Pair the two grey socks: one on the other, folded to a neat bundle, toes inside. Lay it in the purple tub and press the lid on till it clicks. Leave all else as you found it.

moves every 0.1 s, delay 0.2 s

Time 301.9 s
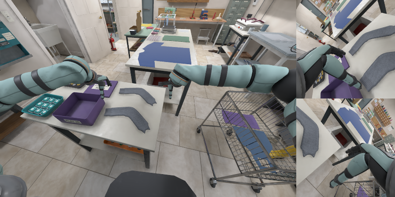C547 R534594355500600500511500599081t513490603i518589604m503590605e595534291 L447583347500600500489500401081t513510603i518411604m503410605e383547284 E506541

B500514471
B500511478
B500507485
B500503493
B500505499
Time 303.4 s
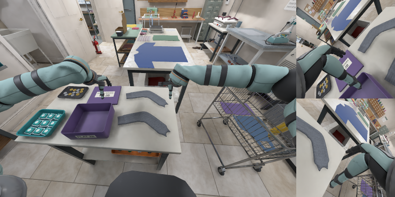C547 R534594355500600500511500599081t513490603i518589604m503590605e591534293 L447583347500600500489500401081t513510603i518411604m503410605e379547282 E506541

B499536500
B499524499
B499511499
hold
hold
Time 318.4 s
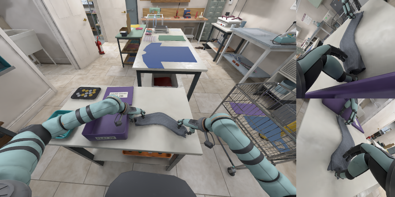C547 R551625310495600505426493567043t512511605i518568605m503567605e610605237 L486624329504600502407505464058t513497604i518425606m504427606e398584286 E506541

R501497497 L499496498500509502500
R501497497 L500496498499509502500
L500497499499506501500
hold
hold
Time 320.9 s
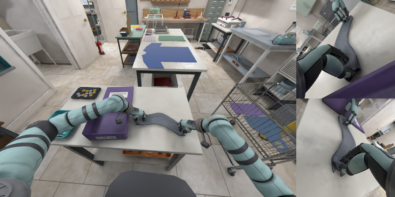C547 R549628312494600505426492567005t513527605i518545606m503546605e607607238 L488628329501600501402501480026t513478605i518439605m503442605e402584290 E506541

Rt500507500m501500500 Lt500495500i500506500m500505500
Rt500505499i500498500m500499500 L500504499t500495500i500506500m500505500
Rt501510497i499495498m500497499 Lt500495500i500506500m500505500
Rt501514495i499492497m500495498 L498503499t500495500i500507500m500505500
R500498499t501516494i499491496m500494498 L498499499t500495500i500507500m500505500
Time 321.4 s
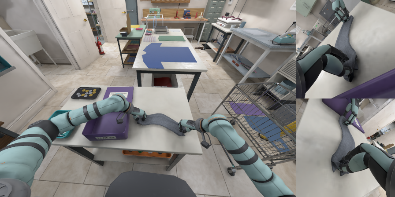C547 R549628312494600505426492567002t513529606i518542606m504544605e607607238 L489628330501600501402501480013t513472605i518445606m503447605e403584291 E506541

R501494499 L498495499t500494500i500507500m500505500
R501494500 Lt500494500i500508499m500505500
R500496499 L500497499t500493499i500509499m500506500
Rt502516495 Lt500492499i500509499m500506500
Lt500495499i499507498m500507499
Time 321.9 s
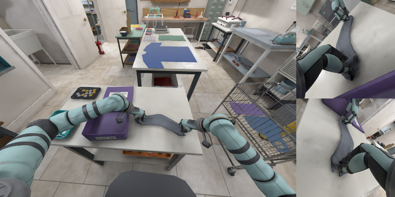C547 R549627311495600505426493567000t512529605i519540605m503541605e608606237 L489627329500600500402500480003t513467606i518451607m503452606e402583290 E506541

Li499504498m500508498
Lt500488497i499507498m501504498
Lt501483495i499510497m501504497
Lt502479494i499513496m501505497
L499498499t501483495i499510497m501504497
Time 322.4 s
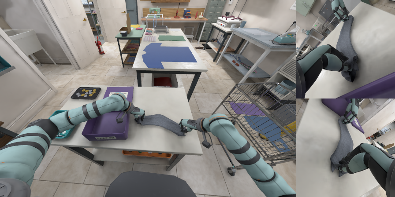C547 R549626311495600505426493567000t512529605i519539605m503541605e608606237 L489627329500600500402500480001t512468606i518453607m503455607e402583291 E506541

L499497499t500500499i500496500m500492500
L500494499t500519500i499480500m500481500
L500491499t500528498i499476499m500473499
L497491499t500529498i499474497
L491493498t500517498i500484498m500486499
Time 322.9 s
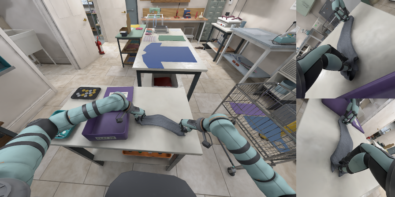C547 R549626311495600505426493567000t512529605i519539605m503541605e608606237 L489625329500600500402500480017t513474607i518445608m503444607e402582291 E506541

L489496497i500493499m500495499
L493498498
L498498499
hold
hold
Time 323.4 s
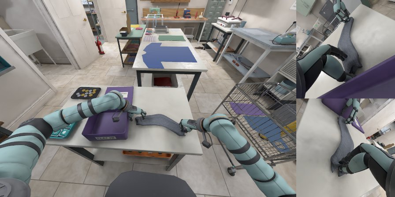C547 R549626311495600505426493567000t512529605i519540605m503541605e609606238 L485623329500600500402500480058t513496605i518425605m503426605e399580290 E506541

hold
hold
hold
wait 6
L499505499500499499500t500495500i500505500m500505500
L499512499
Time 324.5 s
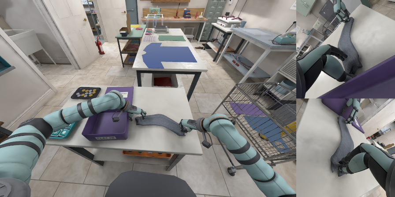C547 R549626311495600505426493567000t512529605i519540605m503541605e608606237 L486623328500600500402500480058t513496604i518426605m503426605e399580290 E506541

L500513498t500495500m500505500
L500510499t500495500i500505500m500505500
L501505499t500496500i500505500m500505500
L502503499t500496500i500505500m500505500
L502504500t500496500i500505500m500505500
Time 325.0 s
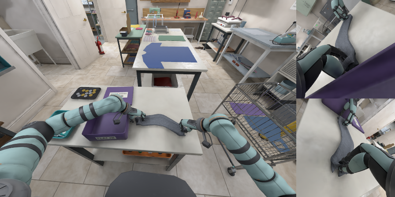C547 R549626312495600505426493567000t512529605i519540605m503541605e608606238 L486628329501600500402501479045t513490605i518432605m503432605e400583288 E506541

L501504500t500496500i500505500m500505500
L500504499t500496500i500505500m500504500
L501504499t500496500m500504500
L501504500t500496500i500505500m500504501
L500504500t500496500m500504501
